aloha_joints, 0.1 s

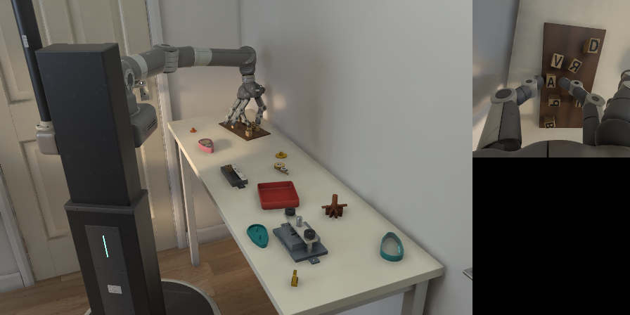R joints 0 92 -79 51 42 99 147, 673 -340 38, -19 -10 -98, -69 72 6, 28, tips 0 -27 176, 30 125 157, 0 25 178, -30 125 157. Torso joints 861. Base. Camera -1171 -641 749, 88 19 -43, 18 -98 -5
[-0.002, 1.613, -1.380, 0.882, 0.736, 1.731, 2.570, 0.19, 0.000, -0.027, 0.176, 0.030, 0.125, 0.157, 0.000, 0.025, 0.178, -0.030, 0.125, 0.157, 0.861, 0.000, 0.000, 0.000]

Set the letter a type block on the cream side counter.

[-0.001, 1.615, -1.379, 0.880, 0.736, 1.730, 2.572, 0.12, 0.000, -0.021, 0.176, 0.030, 0.125, 0.157, 0.000, 0.020, 0.178, -0.030, 0.125, 0.157, 0.861, 0.000, 0.000, 0.000]
